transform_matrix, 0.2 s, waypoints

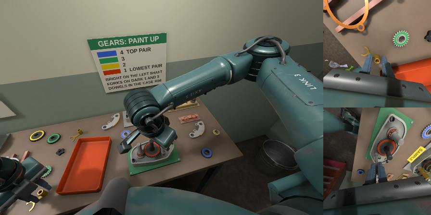R 339 -91 108, 14 -25 -96, 82 57 -3, 7. L 325 302 22, 0 0 -100, 74 -67 0, 27. Base. Camera 109 -23 497, 70 -20 -69, -27 -96 0
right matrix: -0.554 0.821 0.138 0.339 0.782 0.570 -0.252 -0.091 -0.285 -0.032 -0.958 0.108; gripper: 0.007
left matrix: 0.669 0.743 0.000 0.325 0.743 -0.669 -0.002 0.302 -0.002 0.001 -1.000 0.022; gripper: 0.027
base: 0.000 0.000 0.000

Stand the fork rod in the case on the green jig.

right matrix: -0.553 0.821 0.143 0.339 0.796 0.571 -0.201 -0.093 -0.247 0.003 -0.969 0.104; gripper: 0.000
left matrix: 0.674 0.738 -0.001 0.325 0.738 -0.674 -0.006 0.302 -0.005 0.004 -1.000 0.022
